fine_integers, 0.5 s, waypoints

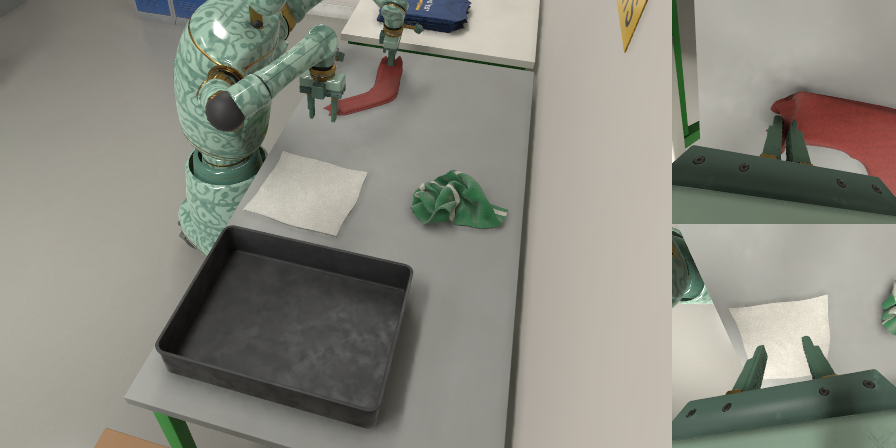R 457 -260 202, 0 0 -100, 100 0 0, 49. L 533 335 48, -1 16 -99, 2 -99 -16, 8. Base. Camera 816 -1437 1063, -18 67 -72, 96 27 1
45717,-26029,20169,22139,22221,-6,4940,53338,33479,4791,-29833,-351,67,758,0,0,0

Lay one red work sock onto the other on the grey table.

45739,-26042,20142,22143,22227,-3,4940,53293,28783,3463,-24738,656,-178,660,-3,3,0
